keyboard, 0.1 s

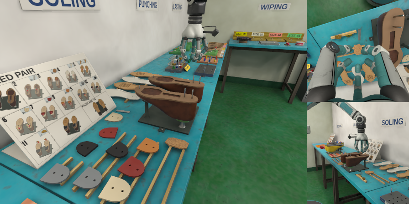R 181 194 808, 0 100 0, -100 0 4, 45, tips 0 -37 146, 26 -8 146, 16 22 147, -16 22 147, -25 -8 147. Base. Camera 1209, 0 48 88, 100 1 0

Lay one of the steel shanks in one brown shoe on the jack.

> a1 x13 thumb 0 3 0 little 1 0 0
